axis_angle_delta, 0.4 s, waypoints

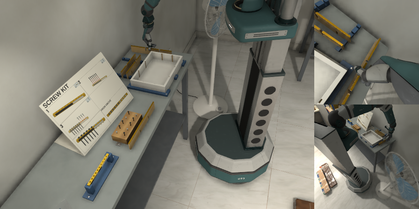R 533 -259 899, -51 32 -80, 67 -43 -60, 0, tips 59 54 111, 20 41 116, 5 43 114. Base. Camera 472 1238 1837, 4 -71 -70, -100 2 -8

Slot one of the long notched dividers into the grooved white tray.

position: 0.0 0.0 -1.4; rotation: -0.55 -0.80 0.23 0.1; thumb: 0.0 0.0 0.1; index: 0.0 0.0 -0.1; middle: 0.0 0.0 0.0
base: 0.0 0.0 0.0
